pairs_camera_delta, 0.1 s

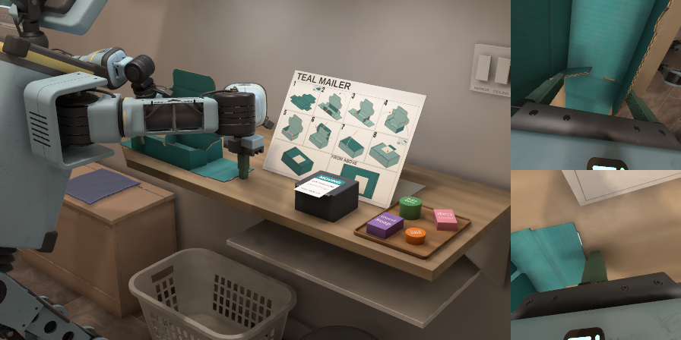R -33 12 1862, 0 93 38, 73 25 -63, 0. L -308 -119 2062, 16 86 48, -67 45 -59, 110. Base. Camera 738, -2 -92 -38

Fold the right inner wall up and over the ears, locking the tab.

R: position x=-1 y=+0 z=+4 rotation rx=-0.1 ry=+0.0 rz=+0.1 | L: position x=-4 y=+20 z=+8 rotation rx=-2.9 ry=-1.4 rz=+3.8 | base forward=+0 left=+0 turn_left=+0.0
